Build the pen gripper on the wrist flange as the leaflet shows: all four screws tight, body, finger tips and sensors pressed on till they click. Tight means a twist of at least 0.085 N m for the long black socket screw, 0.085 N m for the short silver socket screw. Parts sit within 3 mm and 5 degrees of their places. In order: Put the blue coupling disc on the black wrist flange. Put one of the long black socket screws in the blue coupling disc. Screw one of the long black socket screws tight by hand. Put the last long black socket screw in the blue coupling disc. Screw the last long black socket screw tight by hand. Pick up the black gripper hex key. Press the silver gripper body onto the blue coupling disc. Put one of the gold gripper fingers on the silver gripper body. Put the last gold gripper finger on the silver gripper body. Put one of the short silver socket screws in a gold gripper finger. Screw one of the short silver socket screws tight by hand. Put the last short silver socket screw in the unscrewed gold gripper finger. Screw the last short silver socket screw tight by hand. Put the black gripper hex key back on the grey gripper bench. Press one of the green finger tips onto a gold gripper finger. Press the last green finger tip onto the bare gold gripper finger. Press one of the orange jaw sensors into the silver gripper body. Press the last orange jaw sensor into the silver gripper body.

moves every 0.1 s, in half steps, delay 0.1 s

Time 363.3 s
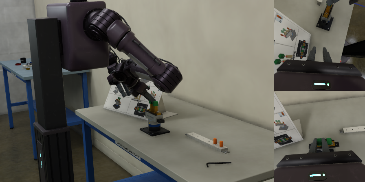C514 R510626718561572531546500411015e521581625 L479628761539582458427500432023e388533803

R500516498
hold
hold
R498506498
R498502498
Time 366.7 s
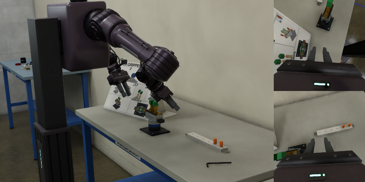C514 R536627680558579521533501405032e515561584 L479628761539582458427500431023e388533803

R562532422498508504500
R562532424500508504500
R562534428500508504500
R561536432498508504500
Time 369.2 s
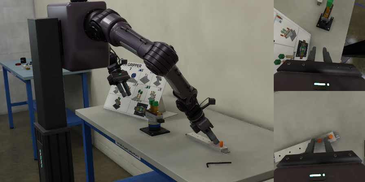C514 R572656653555583512521500402030e513556580 L479628760539582458427500432023e388533803

hold
hold
hold
R498490500
R498480502500498500500
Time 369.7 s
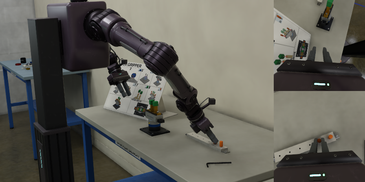C514 R572656653555583512521500402013e513556580 L479628761539582458427500432023e388533803

R489462509500486500500
R478448522500470500500
R464448535500456500500
R453458543500448500500
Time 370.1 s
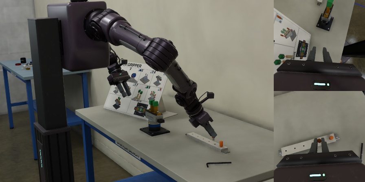C514 R570648655553583518532500405013e513550577 L479628761539582458427500432023e388533803

R449466549500446500500
R444470553500444500500
R442474554500444500500
R440478554500446502500
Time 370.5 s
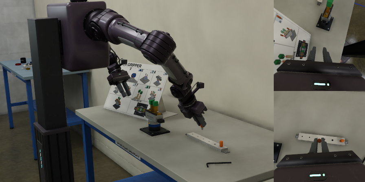C514 R559640666542583538567499426013e511545575 L479628760539582458427500432023e388533803

R436478556500446502500
R434478555502446500500
R436480554502448500500
R436482554500448500500
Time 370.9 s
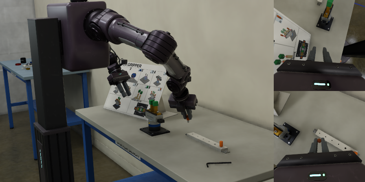C514 R545635678523583551592500460013e512545576 L479628761539582458427500432023e388533803

R436484554500446500500
R436486552500444500500
R439488548500444502500
R441492544500446502500
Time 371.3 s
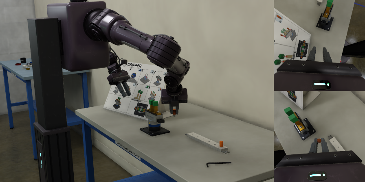C514 R531632690500583556600499501013e517551581 L479628761539582458427500432023e388533803

R446500539500450500500
R453508531500456500500
R470518519500470500500
R487526507500484500500
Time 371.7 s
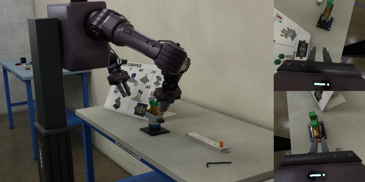C514 R519632699479583552592500538013e523557591 L479628761539582458427500432023e388533803

R496518500
R498506498
R498502498
hold
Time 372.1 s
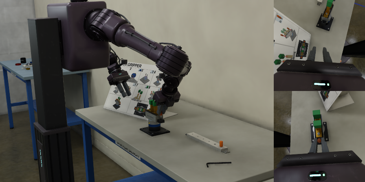C514 R518636700475583550589500545013e524560594 L479628761539582458427500432023e388533803

hold
hold
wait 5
R498500498
R498504498
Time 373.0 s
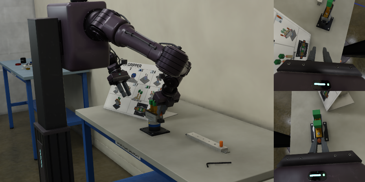C514 R518636701475583550589500545013e524560594 L479628761539582458427500432023e388533803

R498508498
R498510498
R498510498
R498508498
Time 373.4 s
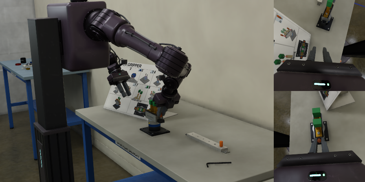C514 R518638700475583550589500545013e523560594 L479628761539582458427500432023e388533803

R498506500
hold
hold
R500498498
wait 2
R498502498
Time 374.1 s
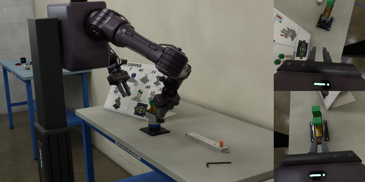C514 R518639700475583550589500545013e523561595 L479628761539582458427500432023e388533803

R498508498
R498510500
R500508500
R500508498
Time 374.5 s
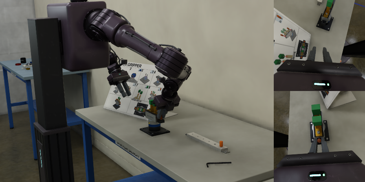C514 R518641700475583550589500545013e523562595 L479628761539582458427500432023e388533803

R498510498
hold
hold
R498506498
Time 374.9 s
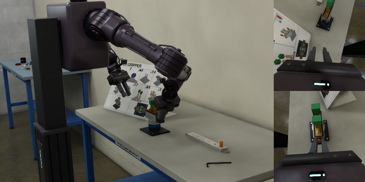C514 R518641700475582551589500545013e523562595 L479628760539582458427500432023e388533803

R498502498
R498500498
R498498498
hold
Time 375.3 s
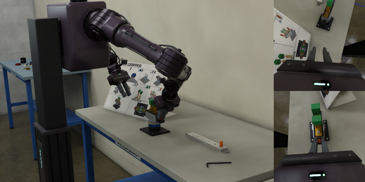C514 R518641700475583550589500545013e523562595 L479628761539582458427499432023e388533803

hold
hold
R498498500500500500514
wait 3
R500498498
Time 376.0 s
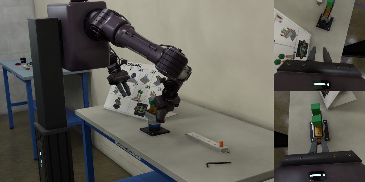C514 R518641700475583550589500545013e523562595 L479628761539582458427500432023e388533803

hold
R500496496
R501488494
R507470487498498498506
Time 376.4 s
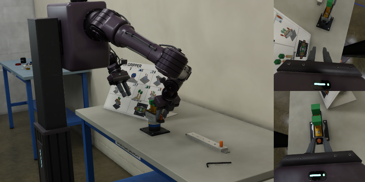C514 R518641700475583550589500545027e523561595 L479628761539582458427500432023e388533803

R517450474494498495500
R535450455491496493500
R557466438485492488500
R570484429483490486500
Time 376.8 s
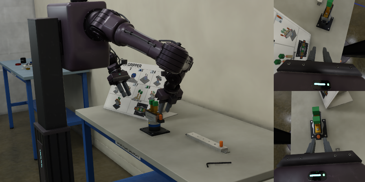C514 R522632695477585547589499546032e524556591 L479628761539582458427500432023e388533803

R574496425481492486500
R576504425481492486500
R576506425483490488500
R576508425483492488500
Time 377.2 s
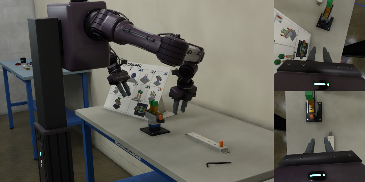C514 R539630679484593533585496553033e524550589 L479628761539582458427500432023e388533803

R576512425481492488500
R576514427481490488500
R574516427481490488500
R572518429481492488500e514490516
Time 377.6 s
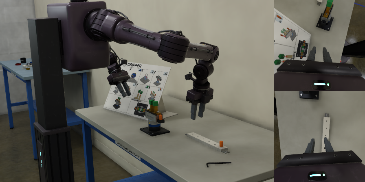C514 R556633663490598520581496559033e525547589 L479628761539582458427500432023e388533803

R569522433481492488500e520482520
R558526444483492490500e520484522
R545528458485492492500e523472527
R529528469489494493500e525468529
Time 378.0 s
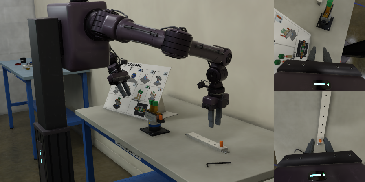C514 R572638648497600506576499565033e528544592 L479628760539582458427500432023e388533803

R516522482e516482520
R503518492496500498500e510494515
R498510498498500498500
R498504500
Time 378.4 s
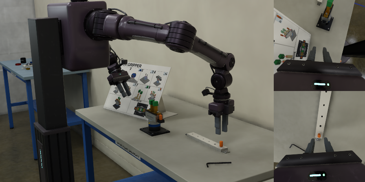C514 R576644644500600500575500567033e532540596 L479628761539582458427500432023e388533803

hold
hold
hold
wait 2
R498498502
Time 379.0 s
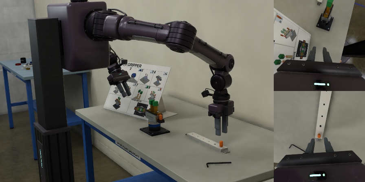C514 R576645644500600500574500567033e532540596 L479628761539582458427500432023e388533803

hold
hold
hold
R496510500
R496522500
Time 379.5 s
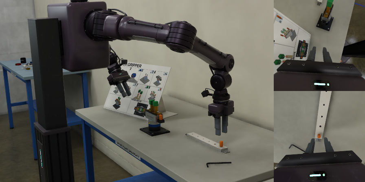C514 R576645644500600500574500567033e532540596 L479628761539582458427500432023e388533803

R496538498
R498546498500502500500e510514523
R498542500e510510523
R498528500e508508519
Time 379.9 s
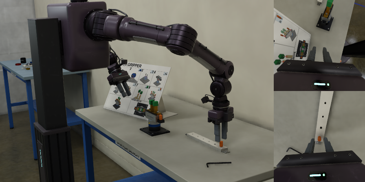C514 R576653644500600500575500566033e533542599 L479628761539582458427500431023e388533803

R496516500
hold
R496502498
R498500500500500500468
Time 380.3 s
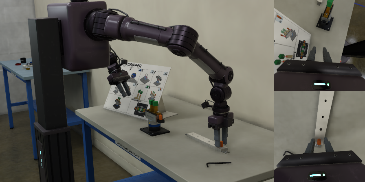C514 R576657644500600500575500566033e533543601 L479628761539582458427500432023e388532803

hold
hold
hold
hold
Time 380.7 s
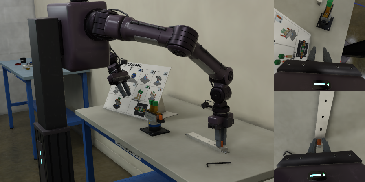C514 R576657644500600500575500566020e534544601 L479628761539582458427500432023e388533803

hold
R498496500
R498490500
R498476500
R498448500
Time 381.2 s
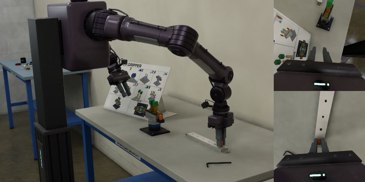C514 R576656644500600499575500566013e533543601 L479628760539582458427500432023e388533803

R496422502
R491406505500502500500
R487398513500504502500
R480396520500504502500
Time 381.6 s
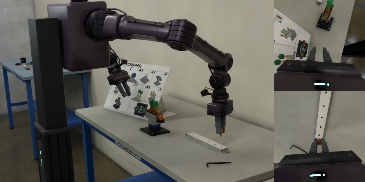C514 R575641645501600500575500566013e531537595 L479628760539582458427500432023e388532803

R473400529500504500500e499462494 Le506502503
R466406539500504500500e504452504 Le506502503
R457412546500504502500e507446513
R450424555500504502500e511444525
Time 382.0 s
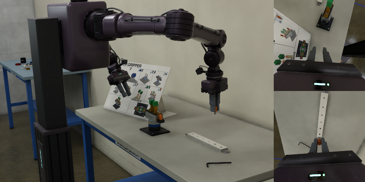C514 R570619651501600500577499563013e530528592 L479628760539582458427500432023e388533803

R443436564500506502500e514442536
R436448572500506500500e515440546
R434458574500506500500e516446556
R432470575500504502500e516450562
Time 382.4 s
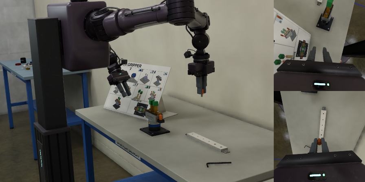C514 R558605665501600500580499560013e532515599 L479628761539582458427500432023e388533803

R430480577500504502500e517462568
R430488577500506500500e519480572
R429494579502506500500e518490576
R427500579502504500500
